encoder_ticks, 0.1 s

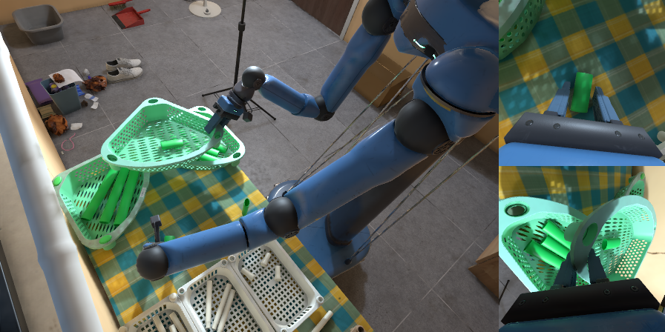R joints -14 4 120 14 -85 68, 533 -46 144, 52 38 -76, 58 50 65, 25. L joints 24 38 51 28 -97 74, 611 337 25, 5 -48 -88, -99 -11 0, 44. Torso joints 566. Base. Camera 457 650 922, -7 -58 -81, -99 -6 13
1888,2090,3409,2208,1078,2821,25,2317,2477,2626,2361,943,2888,44,566,0,0,2048

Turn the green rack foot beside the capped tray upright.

1888,2087,3411,2210,1084,2820,0,2269,2439,2740,2240,922,2945,44,566,0,0,2048
